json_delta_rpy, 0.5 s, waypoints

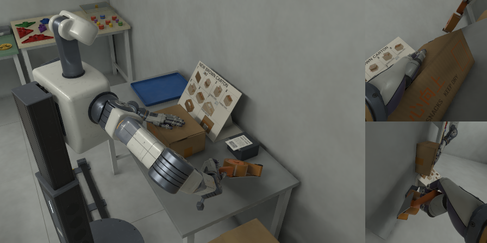R 393 -439 161, 88 -7 -48, 8 100 0, 15, tips 14 29 124, 28 57 125, 8 62 126, -10 43 56, -22 42 51. L 475 -3 67, 26 -37 -89, -58 67 -45, 30, tips 55 -104 74, 27 -144 96, 4 -153 102, -18 -145 97, -40 -123 85. Base. Camera -411 -1052 1154, 56 58 -59, 73 -69 0

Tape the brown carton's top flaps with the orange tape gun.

{"right": {"position": {"x": -7.0, "y": -9.8, "z": 54.9}, "rotation": {"roll": 13.0, "pitch": -3.1, "yaw": 5.3}, "grip": 0.00, "thumb": {"thumb_x": 8.6, "thumb_y": 43.0, "thumb_z": -21.9}, "index": {"index_x": -8.0, "index_y": -20.0, "index_z": -9.0}, "middle": {"middle_x": -3.1, "middle_y": -23.1, "middle_z": -13.9}, "ring": {"ring_x": 0.1, "ring_y": 0.6, "ring_z": -0.7}, "little": {"little_x": 0.4, "little_y": 0.0, "little_z": -0.1}}, "left": {"position": {"x": -3.7, "y": 2.2, "z": -16.4}, "rotation": {"roll": 2.1, "pitch": 2.8, "yaw": -0.3}, "grip": 0.29, "thumb": {"thumb_x": 1.6, "thumb_y": 1.1, "thumb_z": 1.0}, "index": {"index_x": -0.1, "index_y": 1.7, "index_z": 1.6}, "middle": {"middle_x": 0.1, "middle_y": 5.0, "middle_z": 5.1}, "ring": {"ring_x": 2.4, "ring_y": 12.0, "ring_z": 11.8}, "little": {"little_x": 0.2, "little_y": 2.9, "little_z": 3.1}}, "base": {"forward": 0.1, "left": 0.1, "turn_left": 0.0}}
